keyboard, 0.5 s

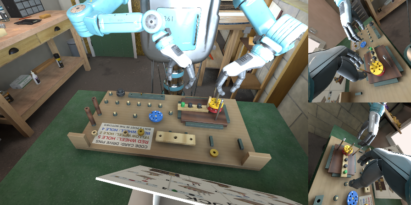R 87 334 498, 0 100 -1, 79 0 -61, 64, tips 15 7 124, 24 86 125, 6 86 126. L 255 342 445, 1 100 0, 99 -1 17, 26, tips 15 -26 124, 24 -68 126, 6 -68 125. Base. Camera 1306, -2 66 75, 100 3 0

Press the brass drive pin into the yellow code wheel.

R> a55 f19 w11 q4 x1 L> a18 f44 w4 q1
